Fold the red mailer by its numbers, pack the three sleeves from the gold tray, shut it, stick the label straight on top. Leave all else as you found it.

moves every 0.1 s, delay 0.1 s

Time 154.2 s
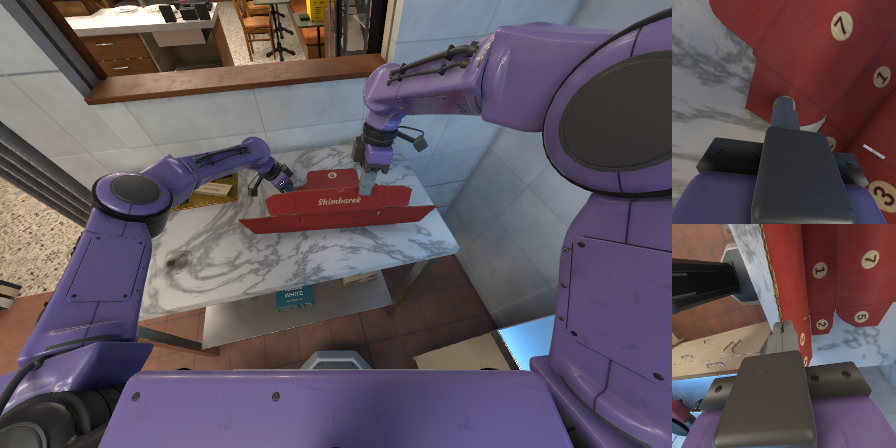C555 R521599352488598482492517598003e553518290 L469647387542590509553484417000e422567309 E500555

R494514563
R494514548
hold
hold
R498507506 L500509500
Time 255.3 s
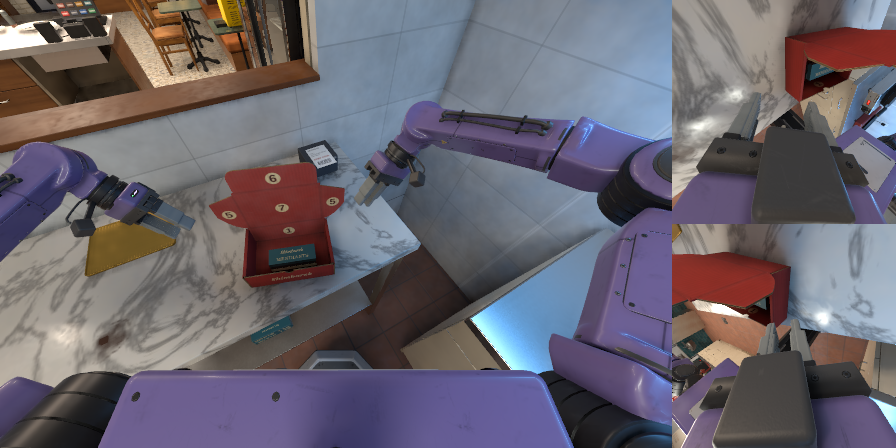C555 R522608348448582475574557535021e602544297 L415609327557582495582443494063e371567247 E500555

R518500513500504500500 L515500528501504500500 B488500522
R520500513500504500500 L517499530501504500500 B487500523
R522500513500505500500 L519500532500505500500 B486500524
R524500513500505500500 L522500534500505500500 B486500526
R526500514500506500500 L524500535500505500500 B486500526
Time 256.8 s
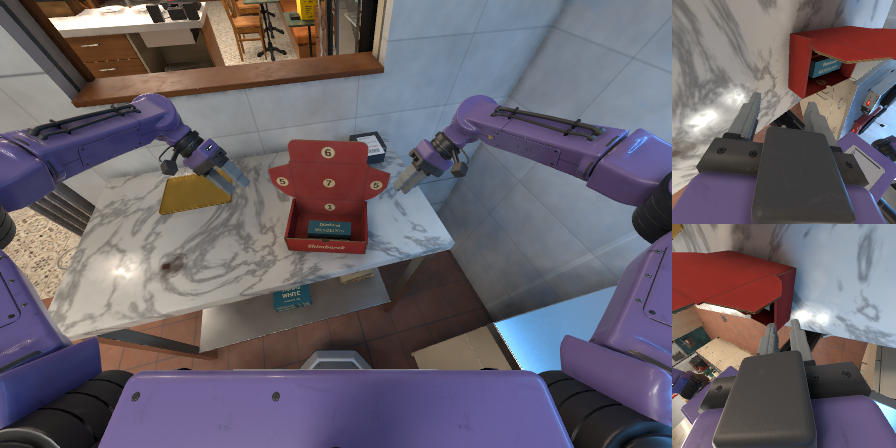C555 R549609359444582486579558519021e612547291 L440609360555582483579443477063e396546289 E500555

R518500500500504499500 L518500513500503500500 B497500506
R514500498 L515500510500503500500
R511500497 L512500507
R509500497500502500500 L510501505500502500500
R507500498 L507500503
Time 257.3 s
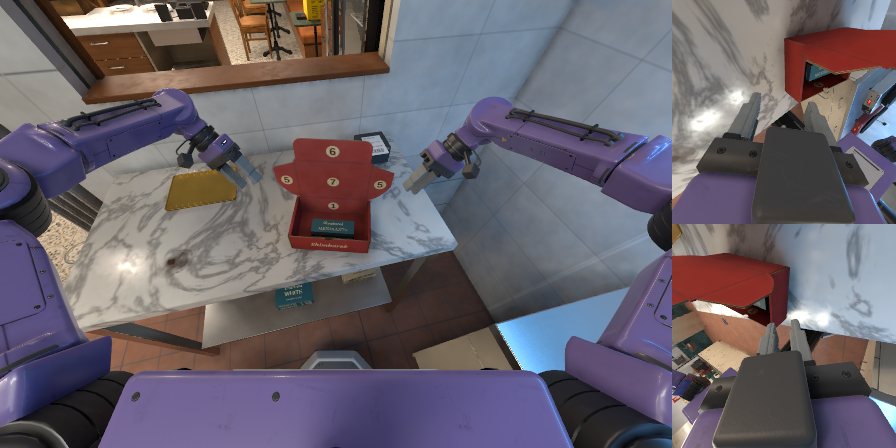C555 R555609358444582488580557516021e615547288 L446609364554582481578443474063e401547293 E500555

R505500498 L505499501
hold
hold
hold
R499500500
L500500500
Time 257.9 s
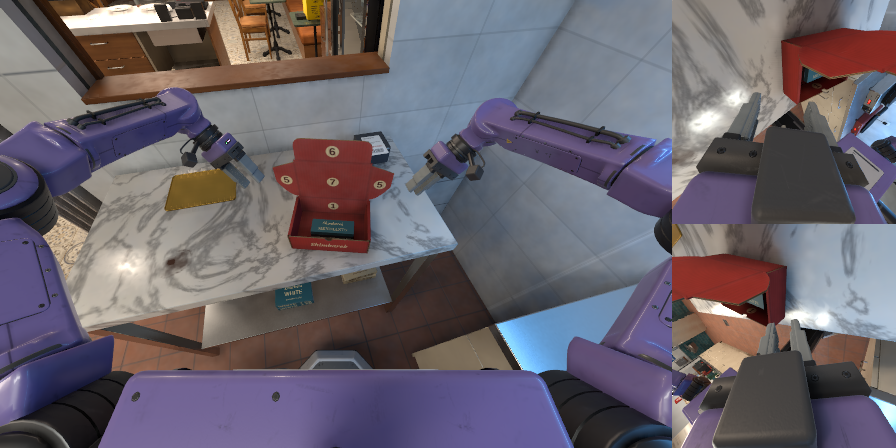C555 R555609358444582489580557515021e616547287 L447609365554582481578443473063e402547294 E500555

hold
hold
R500500500500500500479 L500500500500500500460
L500500500500500500460
L500500500500500500460
L500500500500500500477
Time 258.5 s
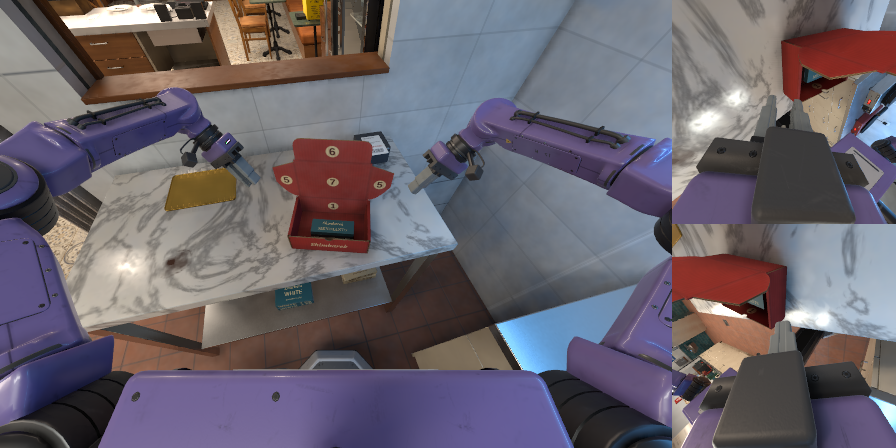C555 R555609358444582489580557515000e616547287 L447609365554582481578443473008e402547294 E500555

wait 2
R499500501 L501500501
R495500509 L507500509
R489499520 L515499519
R484499529 L522499528
R482500533 L525500532
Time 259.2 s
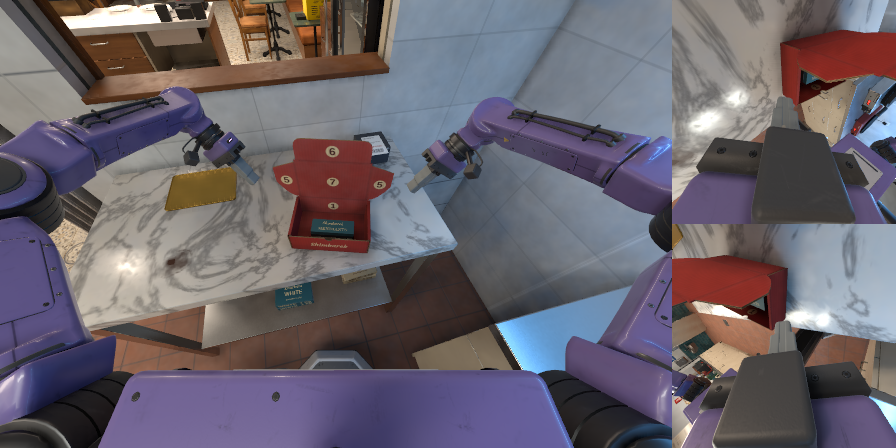C555 R553609362444582489581557515000e612547291 L450609369554582481578443473000e407548298 E500555

R485500527 L521501526
R491500516501500500500
hold
L502499501
hold
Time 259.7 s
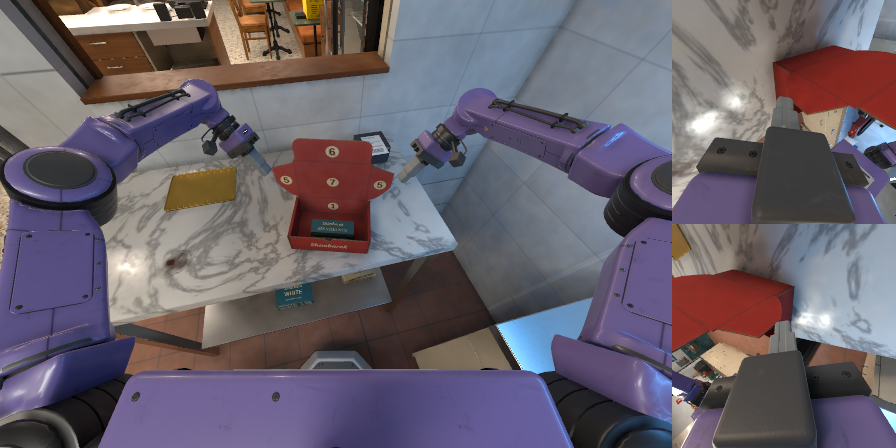C555 R549609368444582489580557516000e606548296 L455609375554582481578443473000e415552303 E500555

hold
hold
hold
R500500500
R497500499 L502499498
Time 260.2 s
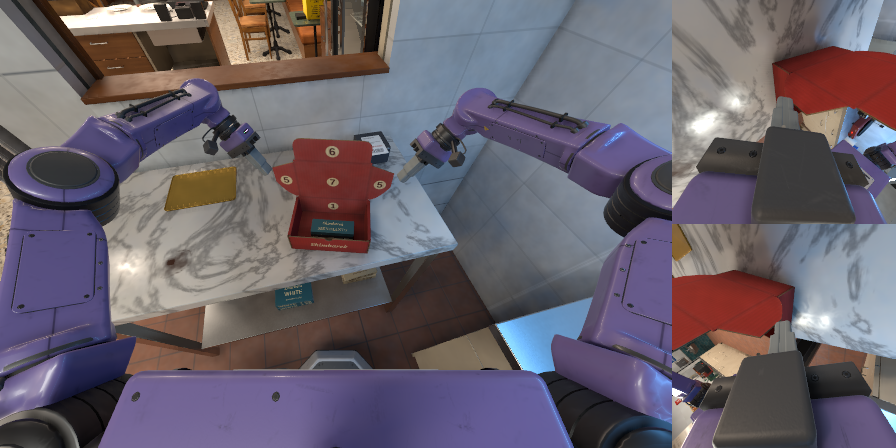C555 R549609368444582489580557516000e606548296 L455609375554582481578443473000e415552303 E500555

R492500499 L507499497
R488500497 L511500495
R488500495 L511500493
R490500492 L508500491
R493500489 L505499488
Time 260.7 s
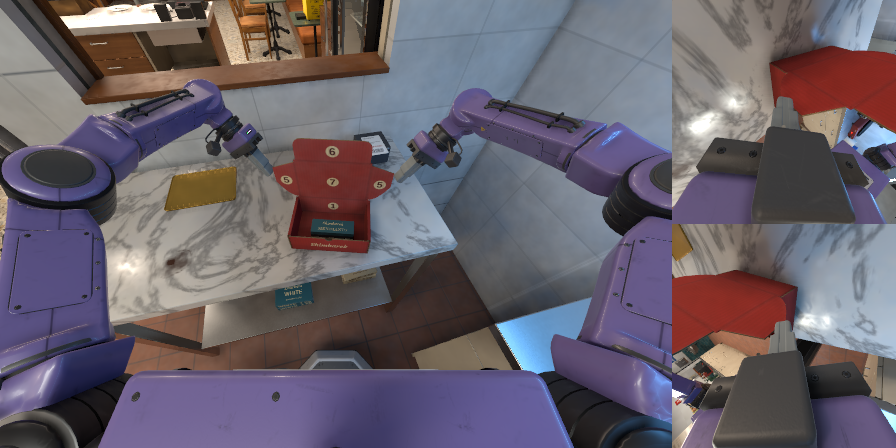C555 R546609368444582489581557516000e605548296 L458609374554582481578443473000e414550302 E500555

R495499487 L503500486
R495500485 L503500485
R494500483 L504500483
R492500482 L506500482
R489500481 L508500480
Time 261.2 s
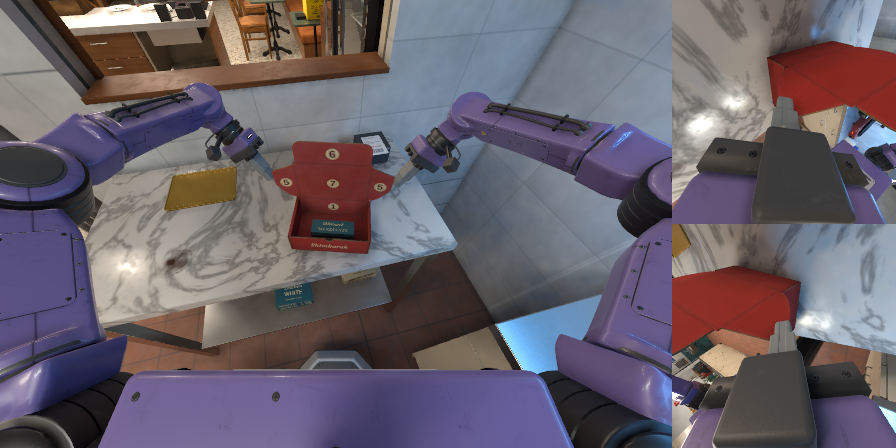C555 R545609363444582489581557516000e608546293 L458609369554582482578443473000e410547298 E500555

R486500480e508498493 L512500479
R483500481 L515500478
R480500482 L518500479
R478501484 L520501480
R475501486 L523501483
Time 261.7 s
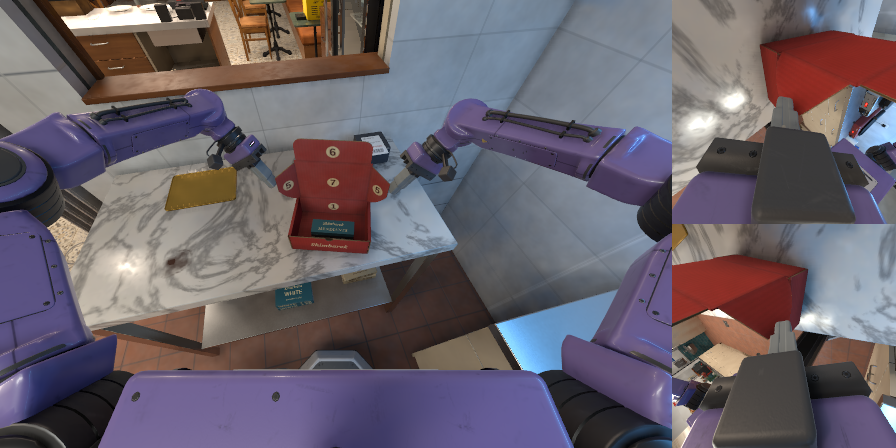C555 R540609356444582489581557516000e611544291 L462609362554582482578443473000e406543295 E500555

R473501488 L525501485e497497496
R470502490 L527501487e501497499
L520501491
R495501498 L504500497
R514500503 L487500504
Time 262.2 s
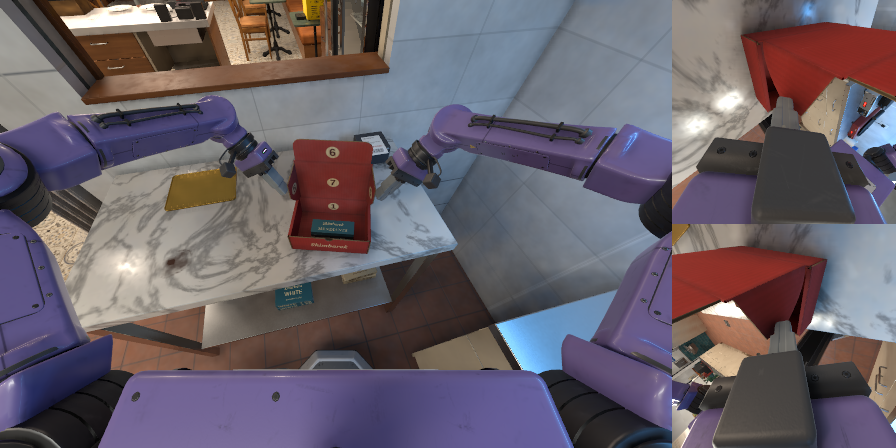C555 R531609352444582489581557516000e608543292 L471609356554582481578443473000e406541294 E500555

R526499507 L476499510
R531499510 L471499515
R532499512 L470500517
R528500511 L473500515
R520500508 L482500510
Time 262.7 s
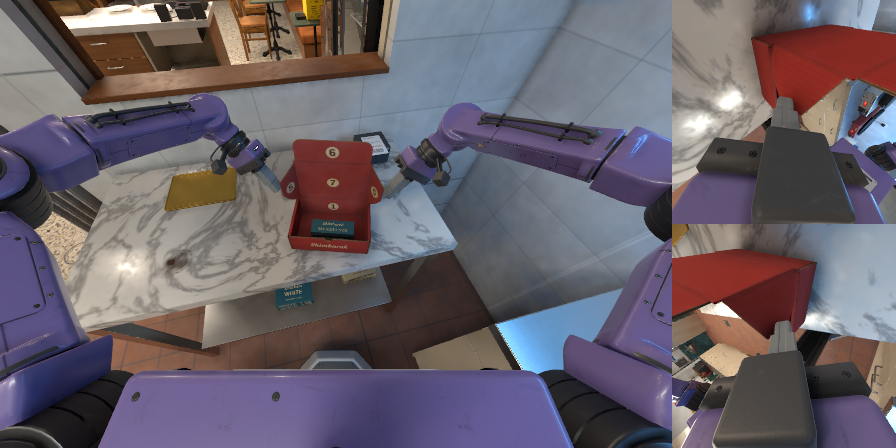C555 R541609355444582489580557516000e611544290 L461609361554582481577443474000e405544294 E500555

hold
hold
hold
hold
R497478494e503494494 L500500501505506498500
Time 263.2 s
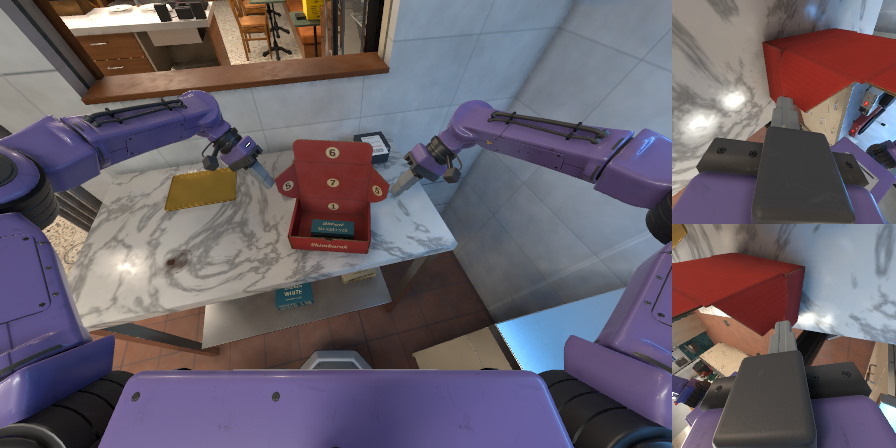C555 R543609356444582489580557516000e612545290 L459609362554582481578443473000e405544295 E500555

R494456489e504485488 L500500502510511497500
R491435488499501499500e500477487 L500500503515517496500
R488428492498503498500 L500499502517519496500
R484431504494507494500 L500499502518520495500
R481439517490512491500 L500499503518520495500
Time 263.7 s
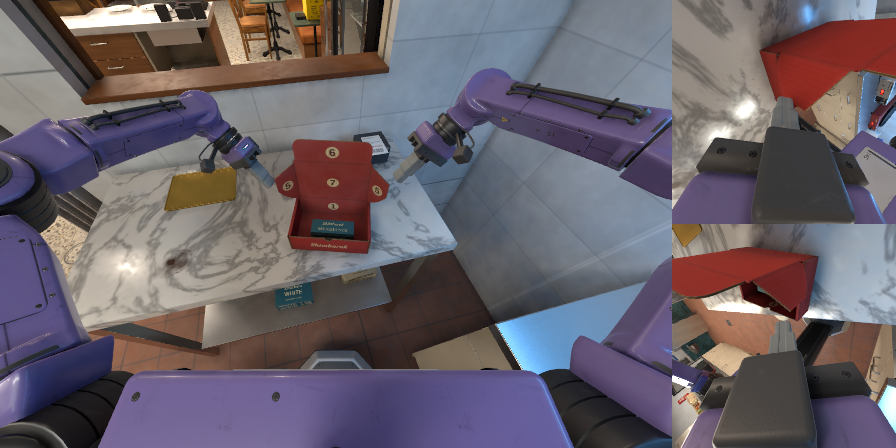C555 R540587354446583489583555511000e611537287 L459609363555582485566447447000e403546294 E500555

R478446530486515488500 L500500504517520495500
R474452536485517487500 L500500504517520495500
R465462534488514489500 L500500504517520495500
R455474528492511492500 L501500503518520495500
R446490519 L501499502518520495500
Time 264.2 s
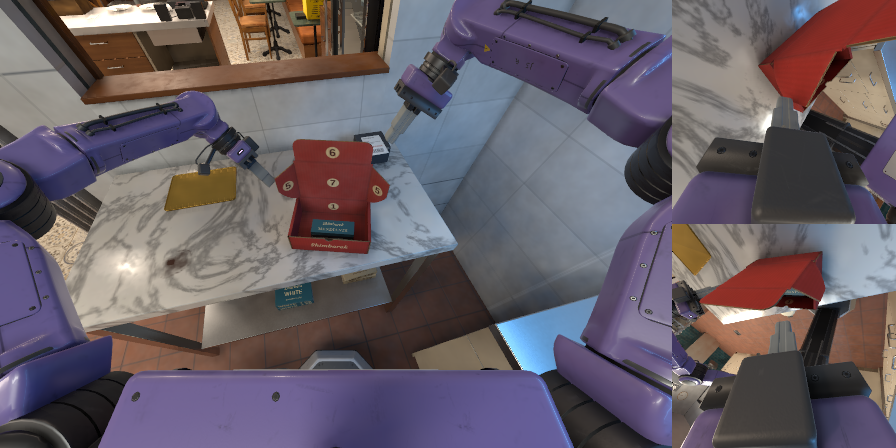C555 R528571366456588484590543487000e587529296 L459609364556582489546458422000e400548293 E500555

R443502513498504498500 L501499502518520496500
R452515508 L501499503517520496500
R465522504 L501499503517520496500
R481522499500500500500 L501500503517520495500
R492517495e505502500 L501499503517520495500
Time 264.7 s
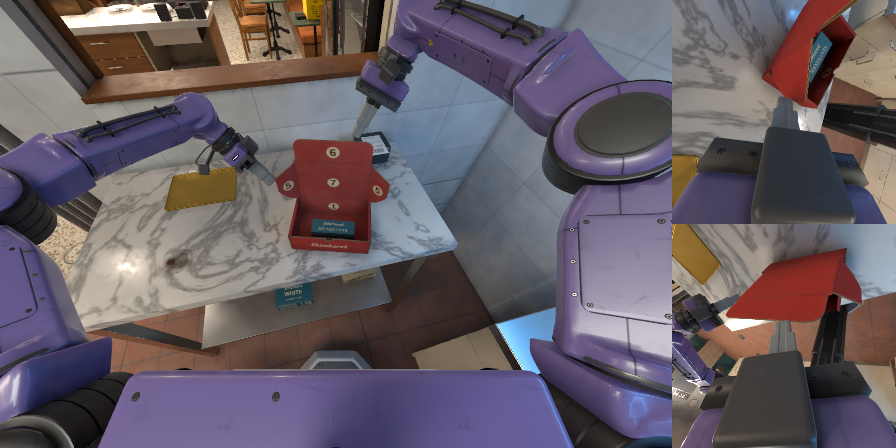C555 R514576368457589484590541485000e573532301 L460609365558581492524474406000e399550292 E500555

R497510490e512497497 L501499503518520495500
R499506487e515494495 L501499502518520495500e495512498
R499507485 L501500503518520495500
R499509486 L501500503517520495500
R499510485 L500500504517520495500
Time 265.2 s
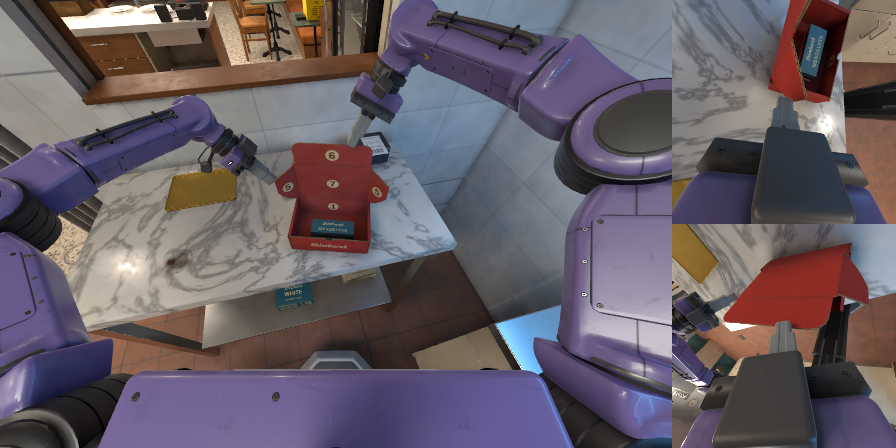C555 R512578364456589484590542485000e577531300 L460609367562578495497496400000e396555292 E500555

R499511484 L500500504516519496500
R499513483 L500500504512514497500
R499516482
R499521482 L500501503503503499500
R499527483
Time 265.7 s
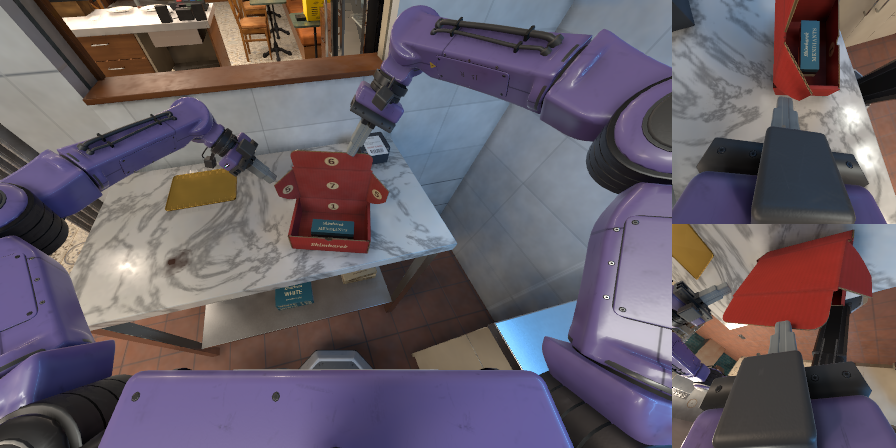C555 R512580358456588485589542485000e582527297 L460608368564577495480511403000e396557293 E500555

R499533486 L500502503
R499538490
R499537493
R499536495
R500536499
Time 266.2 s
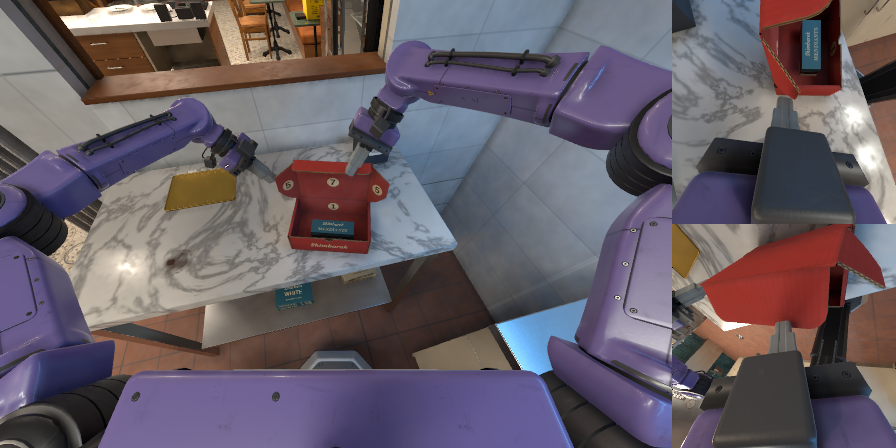C555 R512591352456588484590542485000e585528295 L460609367564577495480511403000e395557291 E500555

R500533504e501514509
R500514503
R500491500
R500469499
R501458501
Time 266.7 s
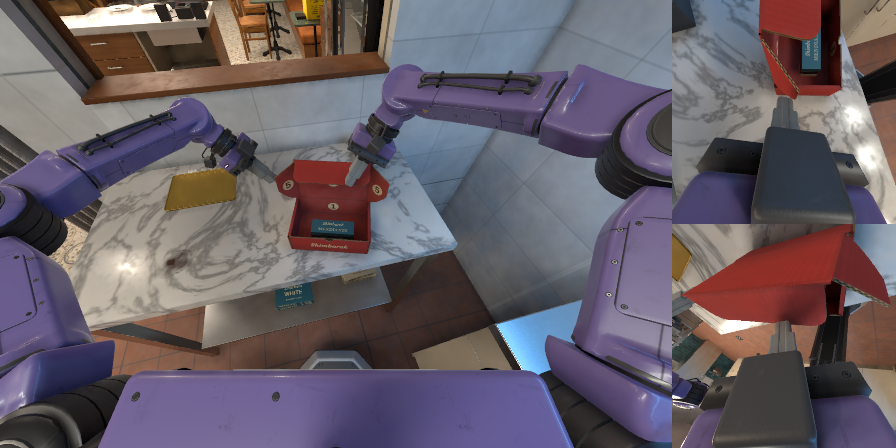C555 R512595352457589484590541485000e586529296 L460609367564577495480511403000e395557291 E500555

R508459504500501503500
R519466505500502507500
R536480501499503514500
R553493494499504520500e566518477
R564503487498506525500e579530470
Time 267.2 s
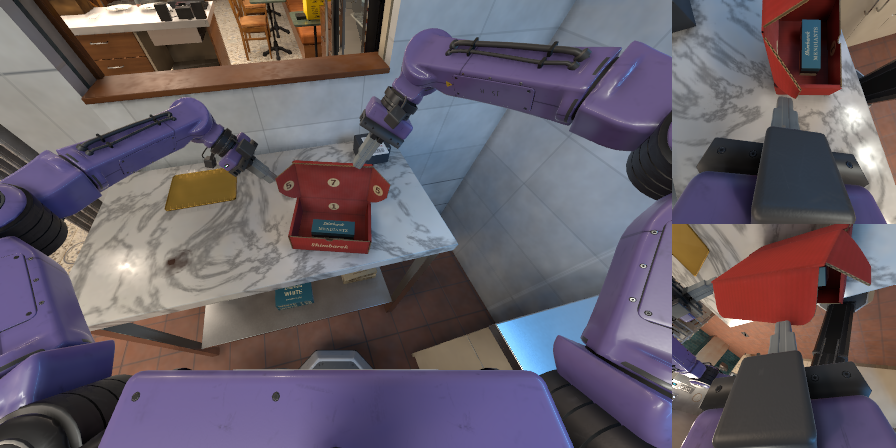C555 R520583353447584485585550482000e595528291 L460609367564576495480511403000e396557291 E500555

R566507484498506525500e578537466
R550506487498505520500e556530473
R529504492e532519483
hold
hold
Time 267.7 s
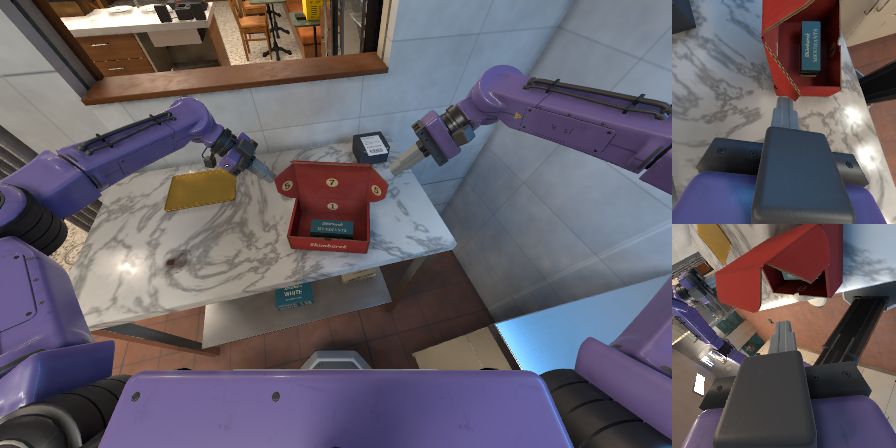C555 R537585350428568487569568476000e614538283 L460608367564577496480511403000e395557292 E500555

hold
hold
hold
hold
R500500500
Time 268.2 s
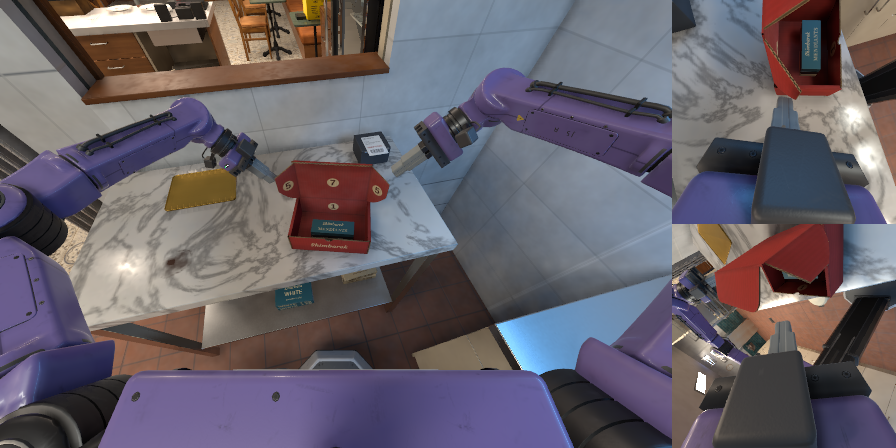C555 R537585349428568487569568476000e615538283 L460609367564577495480511403000e395557292 E500555

R500500500 L500499500
hold
hold
hold
L501500500
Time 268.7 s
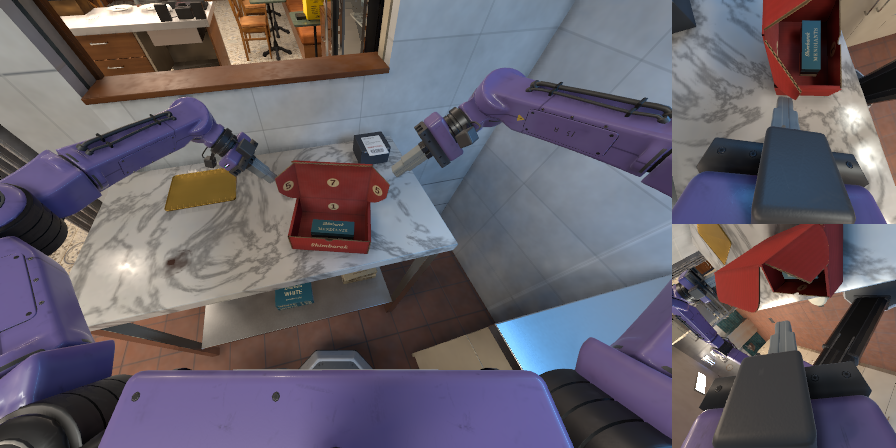C555 R537585349428568487569568476000e615538283 L460608367564577495480511403000e395557292 E500555

hold
hold
R500509509501504502540 L501500500
R500518517501507504540 L503500501
R500527525501511506540 L504500502
R500531528501513507540 L505500503
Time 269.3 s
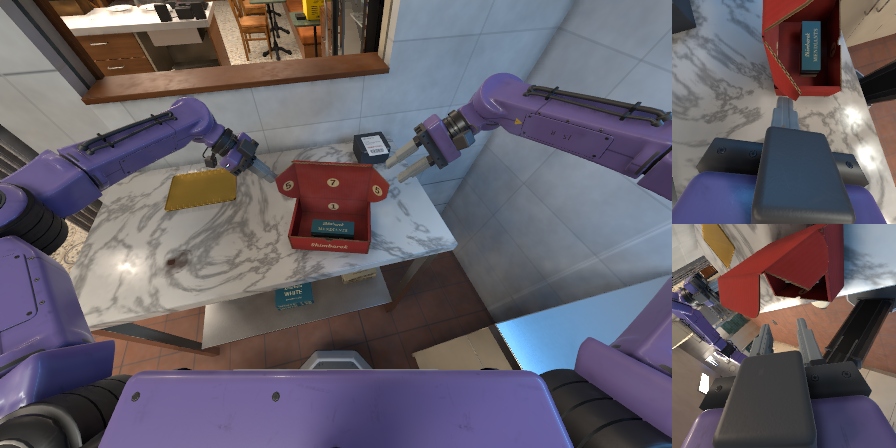C555 R537590354425566492565571472060e615540284 L461608368564577496480511403000e396557292 E500555

R500532529502514508540 L505500503
R499530528502514508518 L505500501
R491523521502510507500 L509499495
R482515513502507506500 L513500488
R474508507502504505500 L517500482
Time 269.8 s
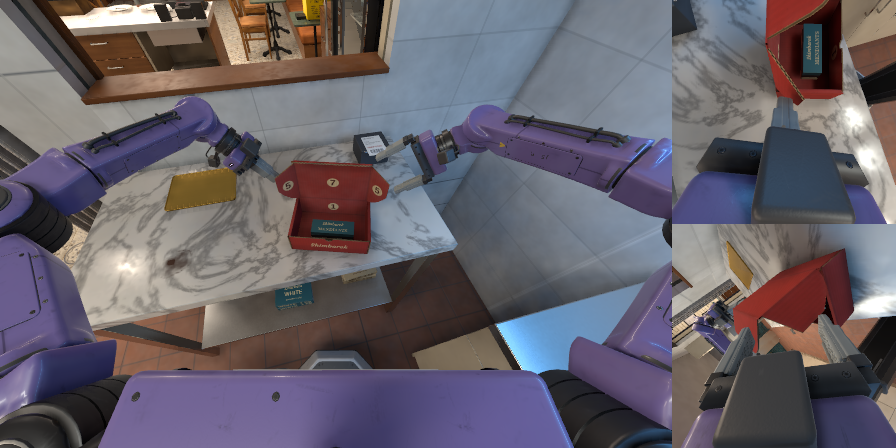C555 R535599362419559504554577466093e615546287 L463608367564577495480511403000e396556292 E500555

R470504503502502505500 L517500480
R472503501501502505500 L518500483
R475504500501501505500 L518499488
R479505500501502505500 L519499492
R481505500501502505500 L518499494
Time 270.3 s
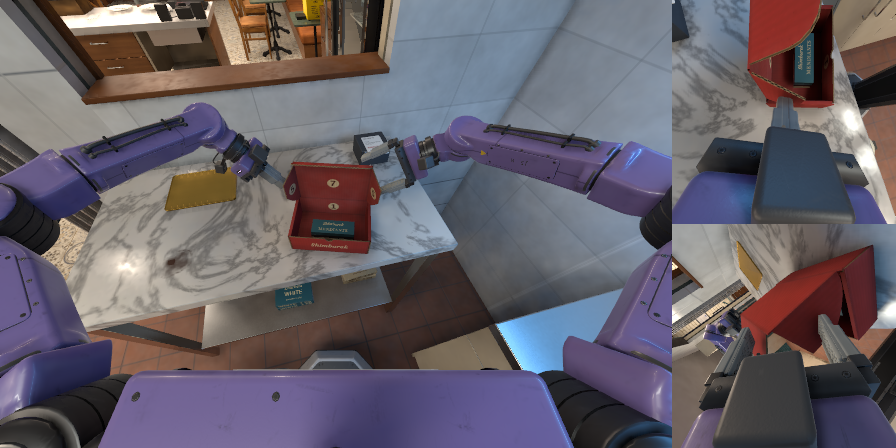C555 R526601363416554507549580466093e613548290 L470608362564577496480511403000e395555291 E500555

R486507499501501504500 L514500495
R490509497
R495509493502500501500 L504502495e498504499
R497508489504500500500 L502504493
R499507486505500500500 L501506490
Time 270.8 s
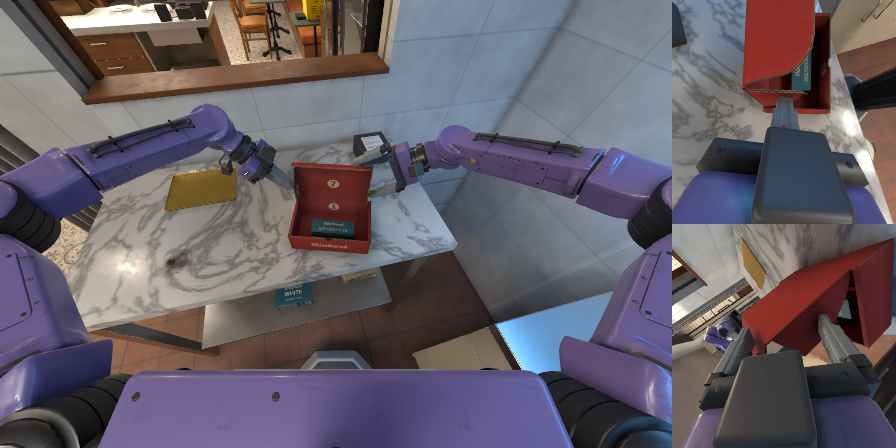C555 R522603361414551509546583468093e613550291 L473609359564577496480511403000e395555291 E500555

R499507482506500499500 L500508487
R498509475509500499500 L499513482
R498512468512500499500 L499519478
R497514466513500499500 L499522477
R498515467513500499500 L499522479
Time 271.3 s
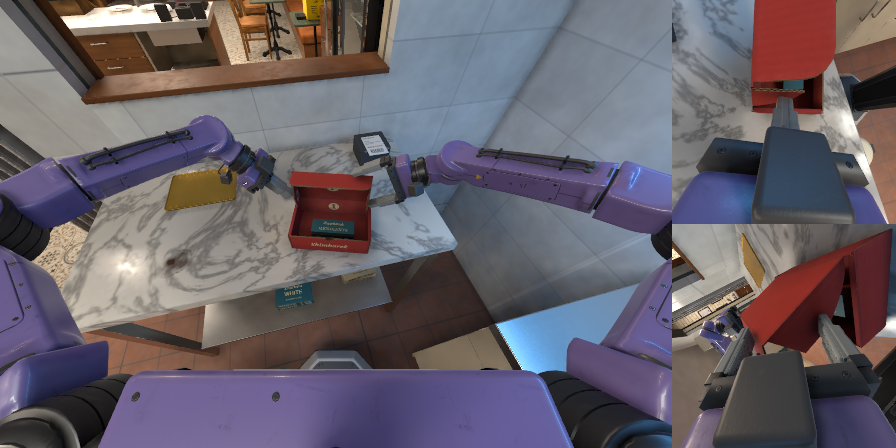C555 R521606353415550514546586477093e619551285 L473613353564577496480511403000e391556287 E500555

R498516471512500499500 L499522483
R499516474512500499500 L498520486
R500517479514500500500 L489508491
R502518484516500501500 L480494495
R504518487519499502500 L478479497501499503500
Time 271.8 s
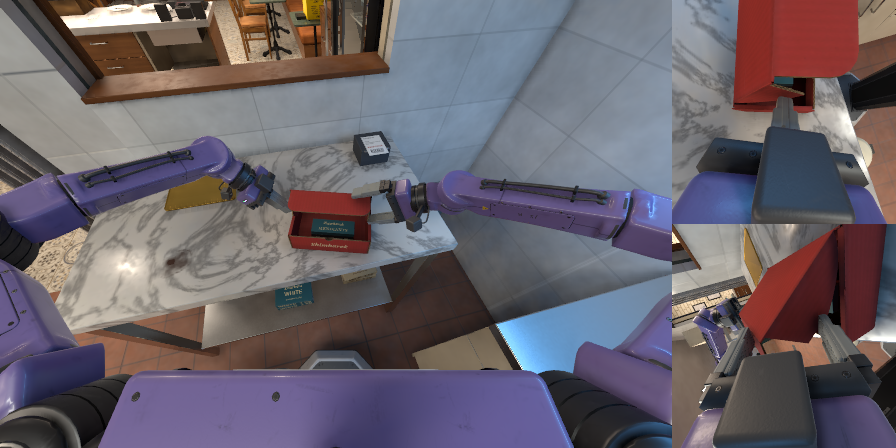C555 R521613343415546524546588494094e625555278 L469618348564577496480511403000e388558284 E500555

R506517488520499503500 L482471495503497508500
R507516489520499503500 L494468491505495513500
R508515491518500503500 L506466487506493518500e501471490
R506515494513500502500 L514465485507492521500e507465494
R505515497 L517467485507491521500e512463498
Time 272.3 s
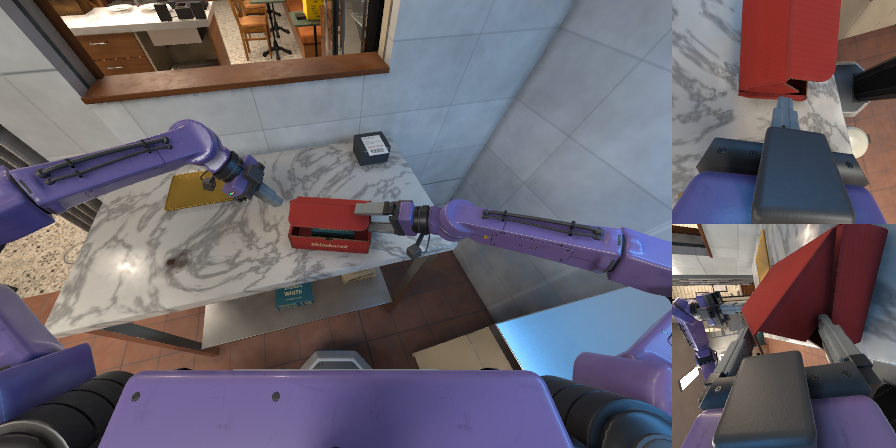C555 R522618339413536533543589516092e631568272 L468606345549587505485514402000e386550279 E500555

R503514499 L513476489506493516500e511471499
hold
L503495499
hold
hold
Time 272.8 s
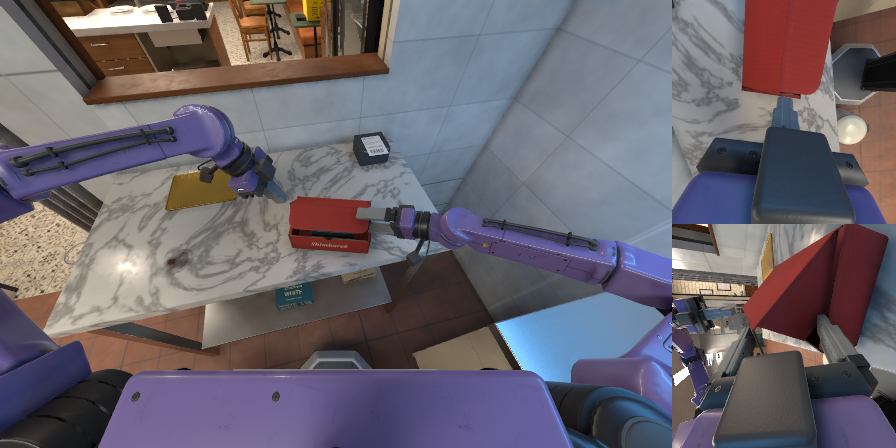C555 R523618339412534534542589519090e632571271 L471601342539592511488517402000e389543280 E500555

hold
hold
hold
L501501503
L502502505
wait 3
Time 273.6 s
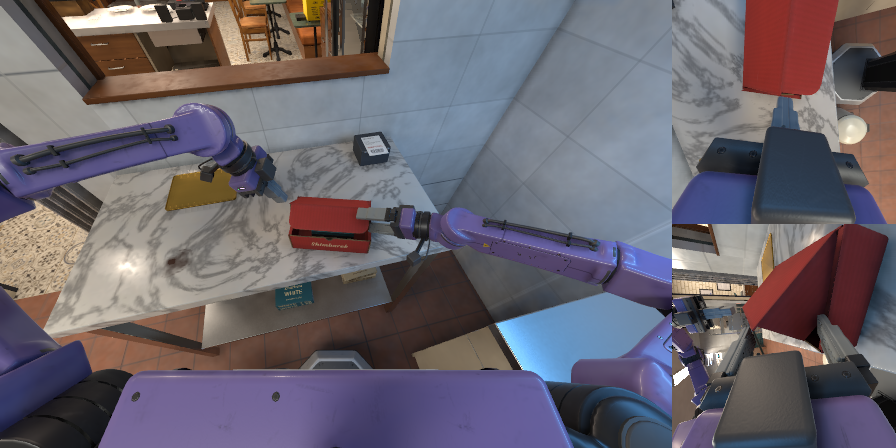C555 R523618339412534534542589519090e632571271 L471601343539592511488517402000e390543280 E500555

hold
L516499498507498503540
L531497493514496506540
L545495489520494508540
L551494487523493509517e532461506
L553494487524493509500e543457508
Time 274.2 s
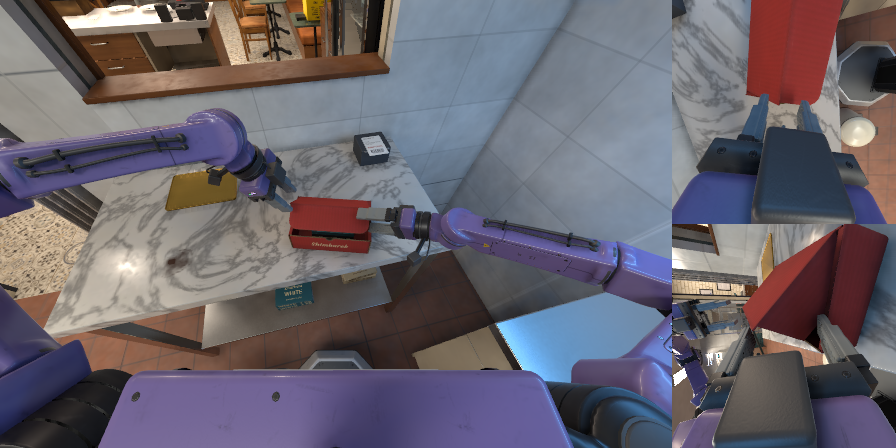C555 R523618339412534534542589519090e632571271 L481600340531591528491532406050e395535281 E500555

L552496487524493508500e553454508
L548501490522493507500e559458509
L542509494518494506500
L529518500512496504500
L517526505
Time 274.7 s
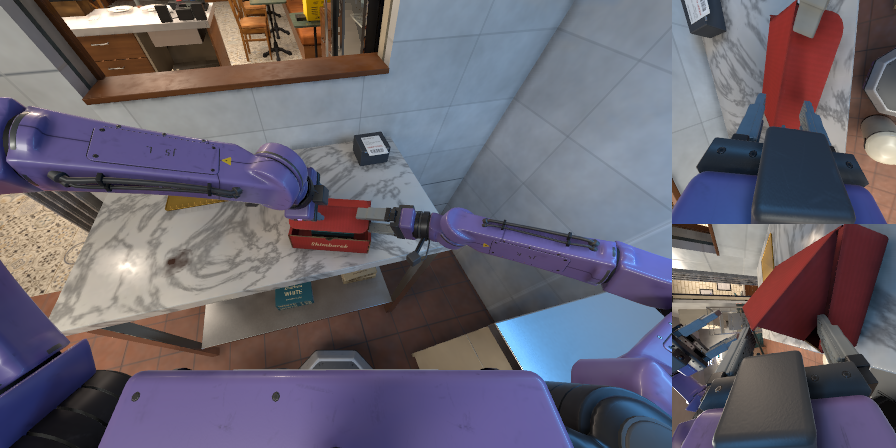C555 R523618340412534534542589519090e632571271 L497600336519583552494554416050e415521285 E500555

L507529509
L503529512501500500500
L502526516
L502523519
L502520523e505515515
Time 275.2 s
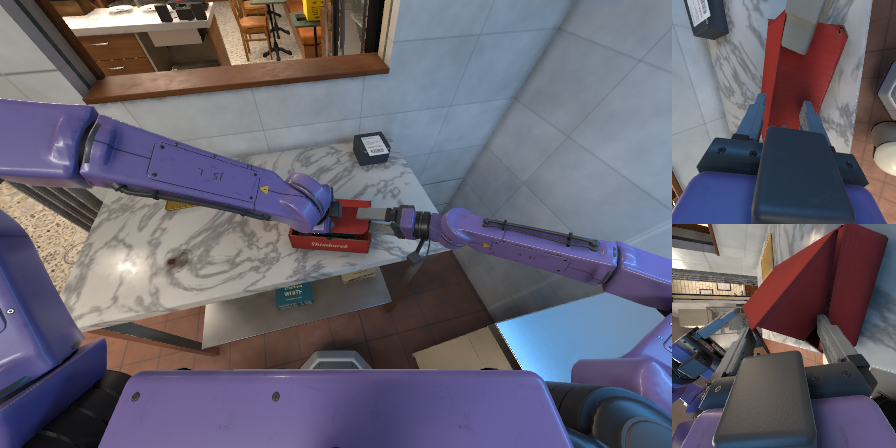C555 R523618339412534534542589519089e632571271 L500610339518581556494557418050e421523290 E500555

L502518524e504515514
L502518518e504514513
L501521510
L501523503
L500525498
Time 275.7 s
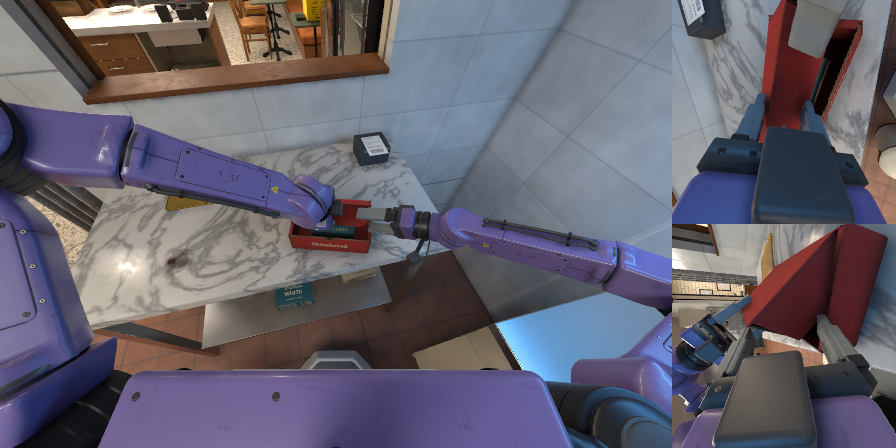C555 R523619340412534534542589519090e632571271 L501616345518581556494557418051e423528295 E500555

L500525497
L500526497498500500500
L500520498492499500500
L500515497484498501500
L500509496478498501500e498506503
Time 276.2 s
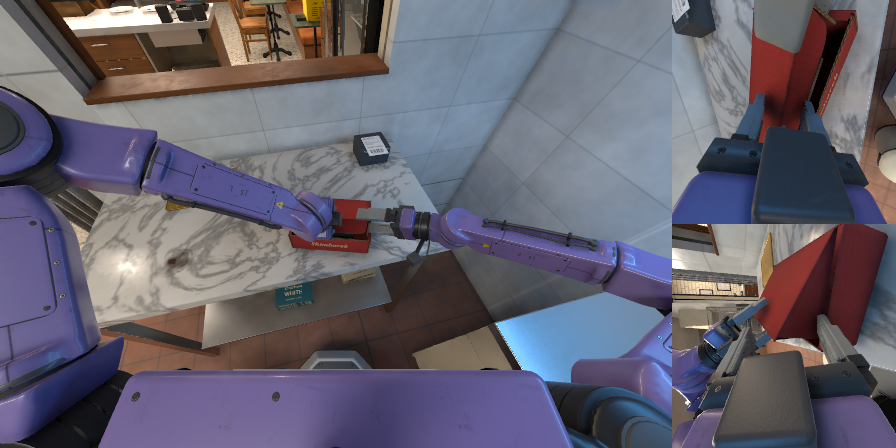C555 R523619339412534534542589518090e632571272 L500624343517583552495554416051e425530298 E500555

L500506495475498501500
R501504502 L500505495473499501500
R502498502 L500505496473500501500
R510493501 L500506497472501502500
R521490500 L500506497472502502500
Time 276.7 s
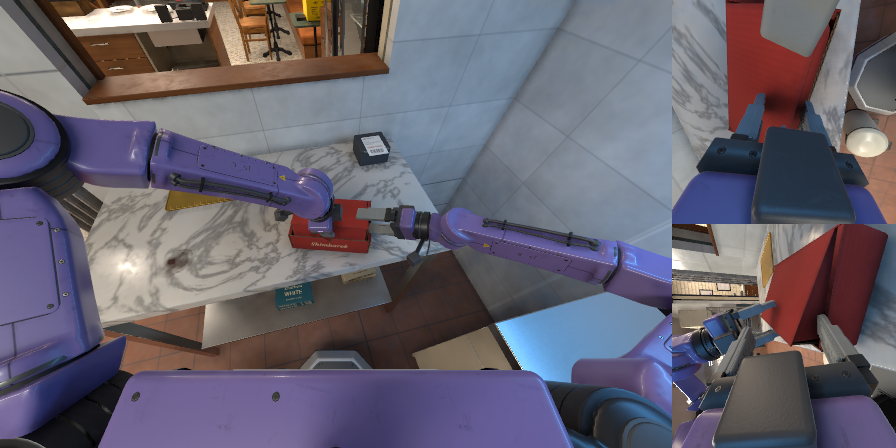C555 R523618339412535533542589518092e632569270 L500625340515596524495525403050e423534299 E500555

R534488499 L500507497472502502500
R542487497 L501508496473502501500
R546487496 L501512495476502501500
R547489496 L501515496480502500500
R536493497 L501513497
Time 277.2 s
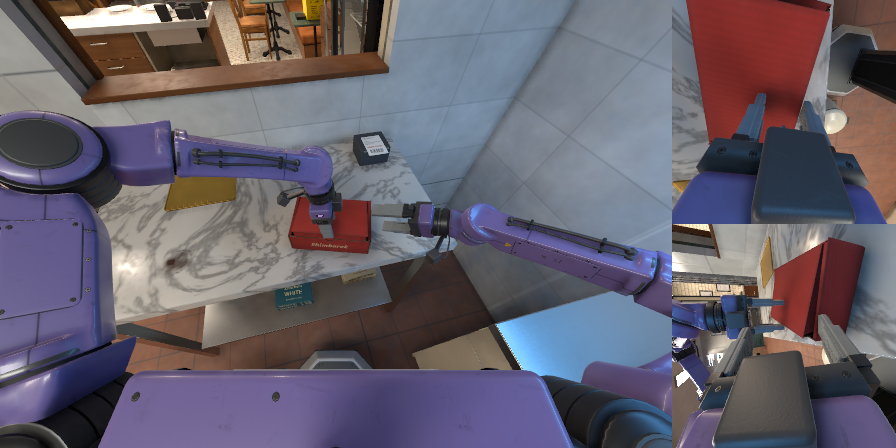C555 R535614338413536534543589517093e636568258 L500628339513599494493495400051e426543304 E500555

hold
L501505498
R503499500
hold
R501500501
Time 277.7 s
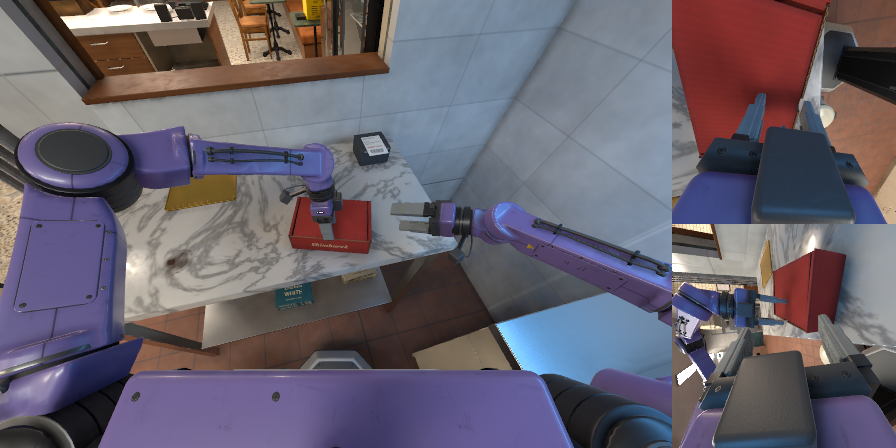C555 R543612337413536533543589517093e638569253 L500630339513598487492488401050e427545305 E500555

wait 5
R499501501
hold
hold
hold
hold
R503500514497507500460 L500489499e497500499
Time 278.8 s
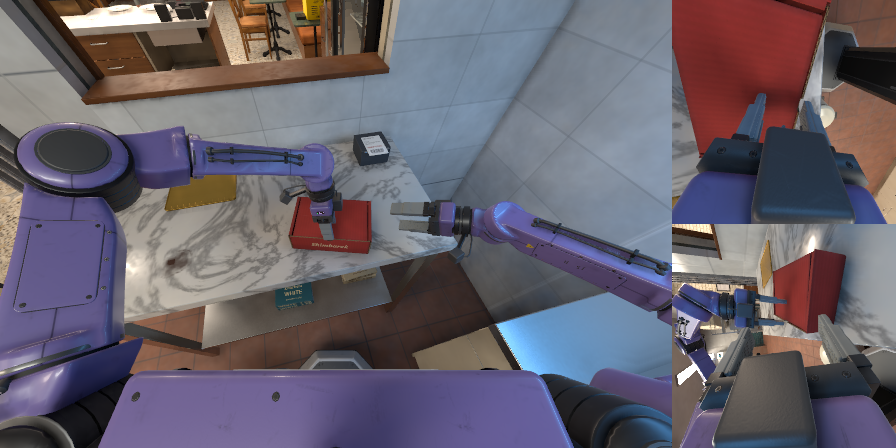C555 R542612337413536533543589516092e637569254 L500630339513598487493488401051e427545305 E500555

R505500528493514500460 L498476501498499500500
R507500540490521501460 L495471505498493501500
R507499545489524501483 L491473510499485502500
R507499546489525501500e492482525 L486482514500479503500
R507500547489525501500 L484489517501475504500
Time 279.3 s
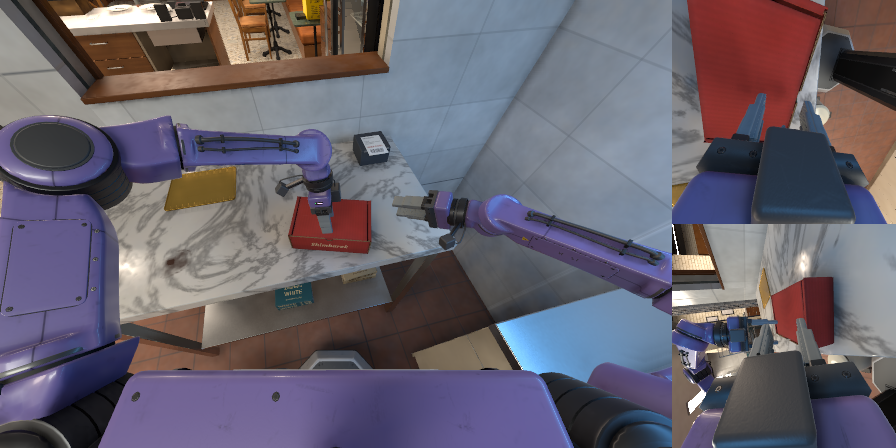C555 R544612350422540548544590497035e636565260 L498622341512598487503486401050e426541303 E500555

R507500547488525501500 L482492519501473504500
R507500548488525501500 L482495520501472504500e499491496
R507500548488525500500 L481495521501472504500e500492496
R508500549489525500500 L481495521501472504500e501493497
R507501549492524501500 L481495521501472505500e503492496
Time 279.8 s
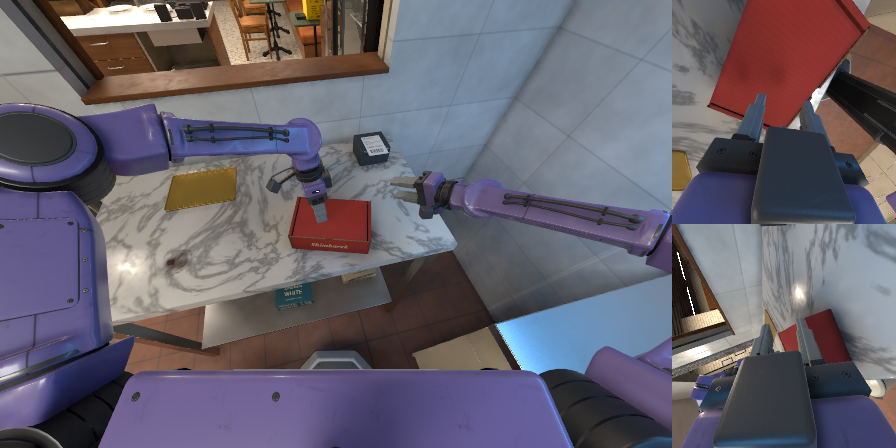C555 R546613369441549564536587467035e626548274 L490620349511599493542489410050e425537301 E500555

R505502551496524502500 L482495520501472505500
R502505553504522505500 L482496520501472505500
R499507556511520507500 L482495520501472505500
R496510557516519508500 L481495520501472504500
R493511558518518508500 L481495521501472504500
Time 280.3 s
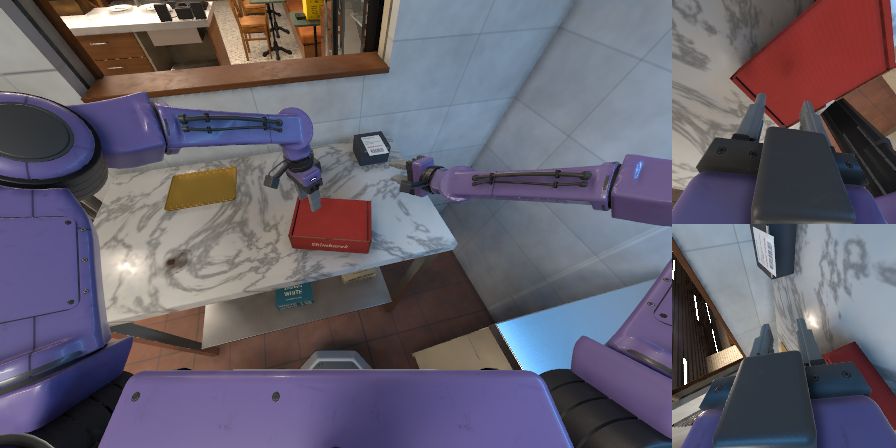C555 R547614388455542579522591465035e611542289 L484618356507600497569493428050e427534300 E500555

R492512558519518508500 L482495521501473504500
R491513557520517508500 L482495521501473505500
R492516554520517509500 L481496520501472505500
R494521550518516508500 L482496519501473505500e509499501
R501532542514512507500 L487496514501480503500
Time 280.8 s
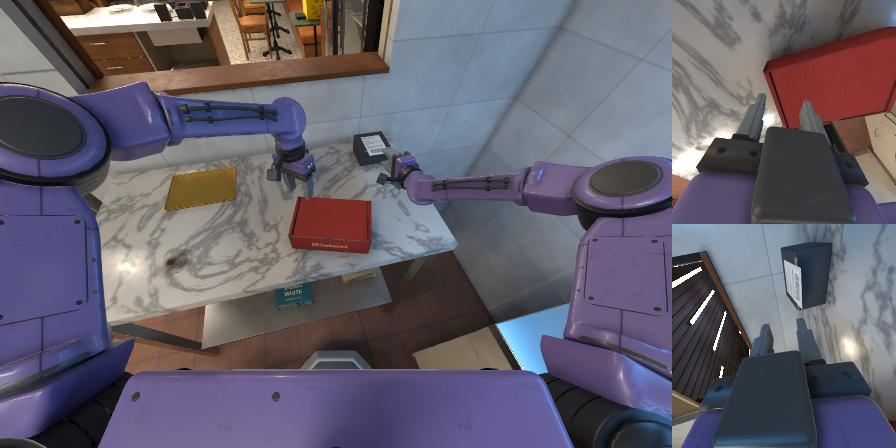C555 R544620411473514595505599487035e597557303 L476616364501600500592499460050e431532299 E500555

R506540532
R507535520
R506524510
R503511503500501500500
hold
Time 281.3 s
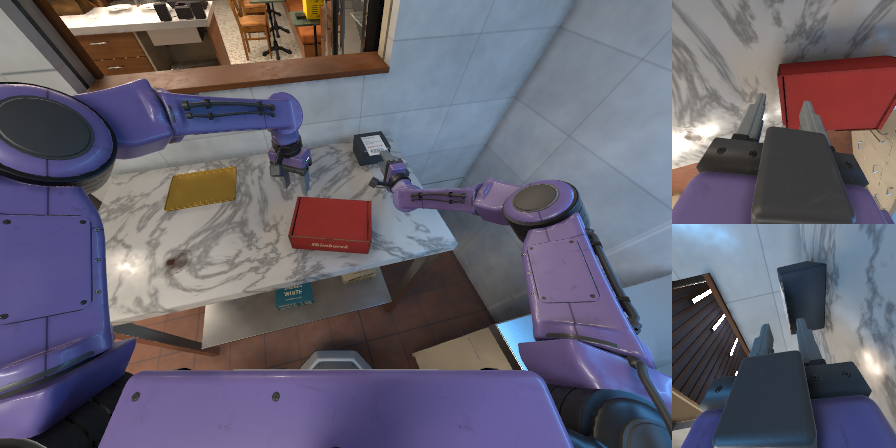C555 R546629417477508597502600492035e589571307 L475616366500600500594500467050e431532299 E500555

hold
R500501500
hold
hold
L500500499
L499500498
